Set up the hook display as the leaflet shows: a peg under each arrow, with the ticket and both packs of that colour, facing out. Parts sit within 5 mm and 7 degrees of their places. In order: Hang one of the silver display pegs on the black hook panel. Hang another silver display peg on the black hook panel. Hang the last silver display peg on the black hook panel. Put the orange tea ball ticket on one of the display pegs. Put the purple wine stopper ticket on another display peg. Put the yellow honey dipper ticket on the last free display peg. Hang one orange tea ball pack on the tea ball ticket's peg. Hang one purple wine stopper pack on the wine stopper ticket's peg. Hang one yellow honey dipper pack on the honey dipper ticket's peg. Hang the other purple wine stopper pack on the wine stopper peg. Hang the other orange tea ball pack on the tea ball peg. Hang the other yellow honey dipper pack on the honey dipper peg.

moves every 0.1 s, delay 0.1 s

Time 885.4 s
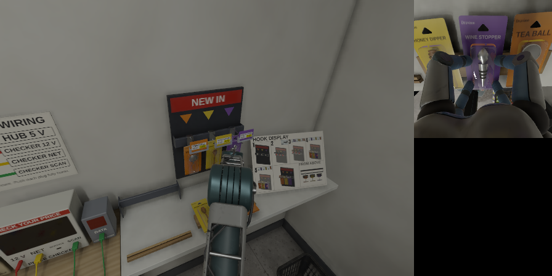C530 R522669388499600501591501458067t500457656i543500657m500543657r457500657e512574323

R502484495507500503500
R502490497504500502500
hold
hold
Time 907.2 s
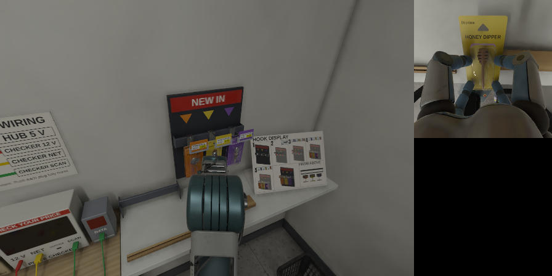C530 R501661377494599514593510466067t500457656i543500657m500543657r457500657e503564304

R513481499514500507500
R516475499518500509500
R517473500521500510500
R517473501522501510500
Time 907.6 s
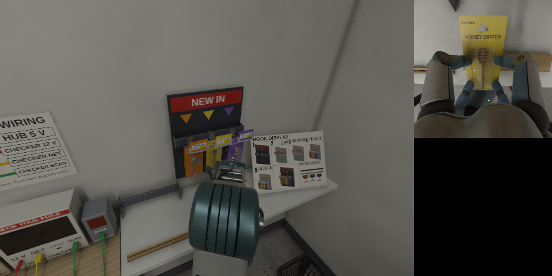C530 R507652378483591538591529471067t500457656i543500657m500543657r457500657e506559291

R516473503522501510500
R516474506521500510500
R515476509521500510500
R514478511522500510500e515503501
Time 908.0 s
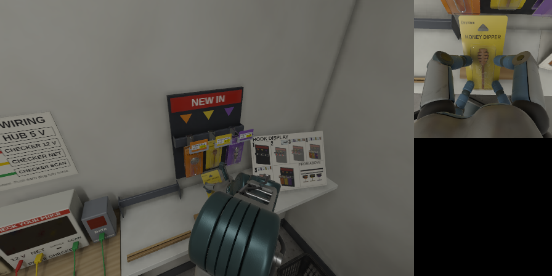C530 R513640381472571565585549483067t500457656i543500657m500543657r457500657e509557284

R512479513522500510500e520506507
R511480515522500510500
R511482519522500510500
R510484520521500510500
